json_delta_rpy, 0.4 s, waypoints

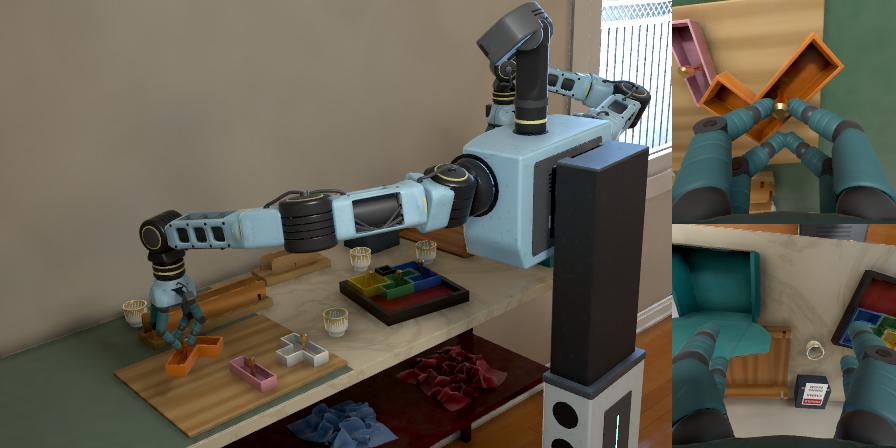R 337 -317 300, 0 0 -100, 0 100 0, 112, tips 19 -66 131, 19 66 131, -19 66 131, -19 -66 131. L 433 609 135, 0 0 -100, 18 98 0, 8, tips 19 10 130, 19 -15 130, -19 -4 130, -19 6 130. Base. Camera -835 1349 872, 69 -64 -34, -69 -72 -6

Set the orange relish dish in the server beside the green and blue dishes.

{"right": {"position": {"x": -0.2, "y": -0.5, "z": -0.1}, "rotation": {"roll": 0.1, "pitch": 0.0, "yaw": 0.0}}, "left": {"position": {"x": 9.0, "y": -165.6, "z": 0.5}, "rotation": {"roll": -0.4, "pitch": 0.4, "yaw": -13.9}, "grip": 0.00, "thumb": {"thumb_x": 0.0, "thumb_y": -19.5, "thumb_z": -10.4}, "index": {"index_x": 0.0, "index_y": 29.9, "index_z": -15.9}, "middle": {"middle_x": 0.0, "middle_y": 27.7, "middle_z": -19.1}, "ring": {"ring_x": 0.0, "ring_y": -27.8, "ring_z": -18.3}}}
